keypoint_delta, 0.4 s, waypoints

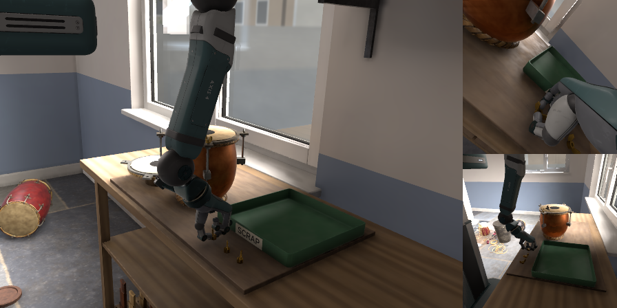R -23 476 839, 0 100 -1, 79 1 61, 2, tips 18 34 106, 18 58 108, 6 44 63. Camera 1274, 1 30 96, 100 -4 0

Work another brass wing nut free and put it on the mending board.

R500508500503500502496500496t500505498i501494497m500500500
